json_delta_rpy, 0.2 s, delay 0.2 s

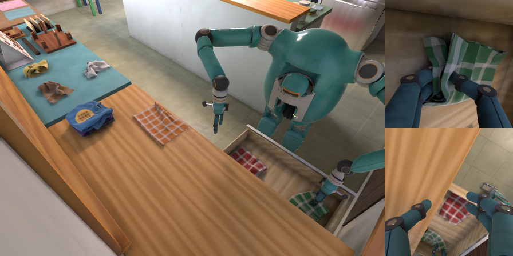R 457 -208 909, 16 13 -98, -89 -40 -20, 60, tips 0 -39 146, 12 38 147, -12 38 147. L 382 347 682, 46 -8 -88, 88 -12 47, 0, tips 0 7 143, 12 -10 145, -12 -10 146. Base. Camera 1128 205 1761, -51 -44 -74, -65 76 0

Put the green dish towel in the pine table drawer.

{"right": {"grip": 0.48}, "left": {"position": {"x": -3.8, "y": 0.5, "z": 0.4}, "rotation": {"roll": -0.2, "pitch": 0.5, "yaw": 0.7}}}
